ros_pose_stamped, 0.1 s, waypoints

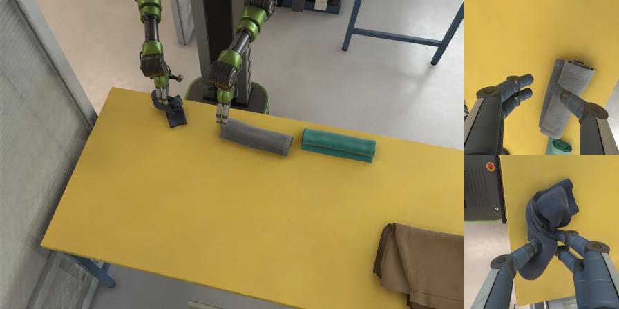R 381 -108 873, 19 3 -98, 97 13 19, 5, tips 0 -5 145, 12 22 146, -12 13 148. L 465 161 942, 37 0 -93, -93 0 -37, 26, tips 0 22 146, 12 -20 147, -12 -21 147. Base. Camera 1323 444 2328, -45 -14 -88, -24 97 -3
right_pose: {position: {x: 0.3811, y: -0.1084, z: 0.8730}, orientation: {x: 0.654, y: 0.750, z: 0.073, w: 0.064}}
right_gripper: {position: 0.0052}
right_thumb: {thumb_x: 0.0000, thumb_y: -0.0047, thumb_z: 0.1453}
right_index: {index_x: 0.0115, index_y: 0.0217, index_z: 0.1456}
right_middle: {middle_x: -0.0115, middle_y: 0.0133, middle_z: 0.1482}
left_pose: {position: {x: 0.4655, y: 0.1607, z: 0.9423}, orientation: {x: -0.693, y: 0.695, z: -0.134, w: 0.135}}
left_gripper: {position: 0.0256}
left_thumb: {thumb_x: 0.0000, thumb_y: 0.0221, thumb_z: 0.1456}
left_index: {index_x: 0.0115, index_y: -0.0204, index_z: 0.1468}
left_middle: {middle_x: -0.0115, middle_y: -0.0208, middle_z: 0.1470}
base: {forward: 0.0000, left: 0.0000, turn_left: 0.000}

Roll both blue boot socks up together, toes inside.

right_pose: {position: {x: 0.4049, y: -0.1053, z: 0.8648}, orientation: {x: 0.633, y: 0.774, z: 0.019, w: 0.016}}
right_gripper: {position: 0.0005}
right_thumb: {thumb_x: 0.0000, thumb_y: 0.0111, thumb_z: 0.1365}
right_index: {index_x: 0.0115, index_y: 0.0144, index_z: 0.1437}
right_middle: {middle_x: -0.0115, middle_y: -0.0049, middle_z: 0.1409}
left_pose: {position: {x: 0.4662, y: 0.1608, z: 0.9420}, orientation: {x: -0.693, y: 0.695, z: -0.134, w: 0.135}}
left_gripper: {position: 0.0255}
left_thumb: {thumb_x: 0.0000, thumb_y: 0.0222, thumb_z: 0.1459}
left_index: {index_x: 0.0115, index_y: -0.0207, index_z: 0.1469}
left_middle: {middle_x: -0.0115, middle_y: -0.0205, middle_z: 0.1470}
base: {forward: -0.0002, left: 0.0000, turn_left: 0.000}
